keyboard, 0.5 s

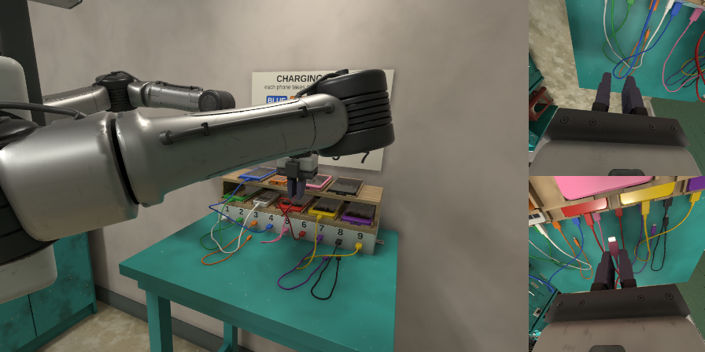R 91 224 724, 3 100 8, 91 0 -42, 11. L -122 178 765, 0 100 0, 90 0 -43, 20. Base. Camera 383, 1 24 97, 100 -3 0

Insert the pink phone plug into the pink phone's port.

R> d17 r2 w27 e1 x11
